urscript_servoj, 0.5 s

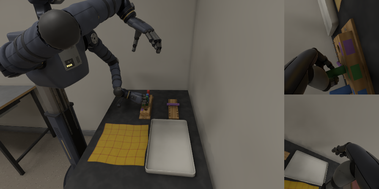R joints 108 10 -79 96 -108 99 -97, 506 53 524, 0 0 -100, 100 0 0, 96, tips 15 -12 123, 21 106 124, 4 106 125, -13 107 122, -28 104 102. L joints 0 49 -61 111 -51 -69 35, 408 299 78, 50 72 -47, -83 56 -2, 9, tips 16 -29 124, 15 -62 126, 6 -45 63, -10 -43 57, -22 -42 51. Torso joints 824. Camera 714 -588 685, -31 81 -50, 95 32 -7
servoj([1.8872, 0.1765, -1.3777, 1.6748, -1.8829, 1.7303, -1.6999]) # right
rq_move(0) # right
set_thumb([0.015, -0.012, 0.123]) # right
set_index([0.021, 0.106, 0.124]) # right
set_middle([0.004, 0.106, 0.125]) # right
set_ring([-0.013, 0.107, 0.122]) # right
set_little([-0.028, 0.104, 0.102]) # right
servoj([0.0052, 0.8553, -1.0572, 1.9393, -0.8832, -1.2017, 0.6131]) # left
rq_move(231) # left
set_thumb([0.016, -0.029, 0.124]) # left
set_index([0.015, -0.062, 0.126]) # left
set_middle([0.006, -0.045, 0.063]) # left
set_ring([-0.010, -0.043, 0.057]) # left
set_little([-0.022, -0.042, 0.051]) # left
set_torso([0.824])

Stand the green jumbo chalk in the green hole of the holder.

servoj([0.0006, 0.8220, -1.0683, 1.8836, -0.9335, -1.2034, 0.6294]) # left
rq_move(255) # left
set_thumb([0.016, -0.037, 0.122]) # left
set_index([0.017, -0.053, 0.123]) # left
set_little([-0.021, -0.042, 0.051]) # left
